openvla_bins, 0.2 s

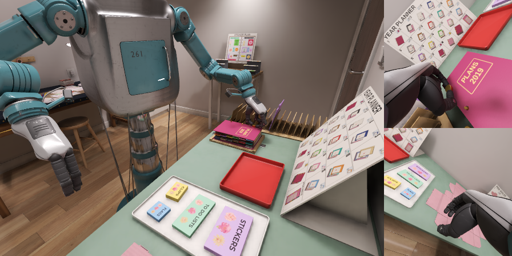R -252 108 393, 2 90 44, 73 29 -63, 33, tips 15 23 124, 21 71 125, 4 71 125. L 278 -3 851, 1 90 44, -66 -32 68, 4, tips 18 -33 106, 18 -60 108, 6 -44 63. Base. Camera 427, -2 -90 -44

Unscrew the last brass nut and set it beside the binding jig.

128 128 128 128 128 128 89 128 128 128 128 128 128 128 128 128 128 127 129 127 50 90 0 128 128 128 128 128 128 128 128 128 128 128 128
